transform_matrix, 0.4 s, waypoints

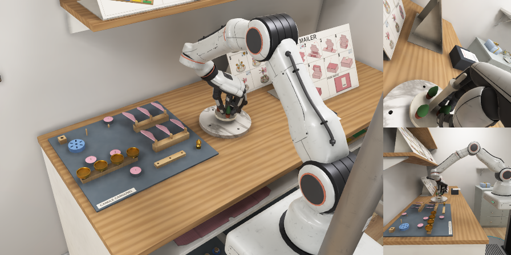R 649 -233 89, 2 -7 -100, -47 -88 6, 12, tips 21 49 176, 34 82 178, 8 83 178, -14 61 79, -31 59 72. Base. Camera -215 617 898, 63 -49 -60, -59 -80 4
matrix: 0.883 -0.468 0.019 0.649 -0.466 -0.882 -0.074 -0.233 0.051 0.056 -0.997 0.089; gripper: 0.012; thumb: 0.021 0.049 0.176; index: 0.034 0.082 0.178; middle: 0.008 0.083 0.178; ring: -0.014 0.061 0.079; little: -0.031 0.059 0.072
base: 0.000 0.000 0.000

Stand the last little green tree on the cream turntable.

matrix: 0.884 -0.468 0.018 0.649 -0.466 -0.882 -0.073 -0.233 0.050 0.056 -0.997 0.090; gripper: 0.016; thumb: 0.020 0.047 0.177; index: 0.034 0.085 0.178; middle: 0.008 0.086 0.178; ring: -0.015 0.060 0.080; little: -0.030 0.059 0.073
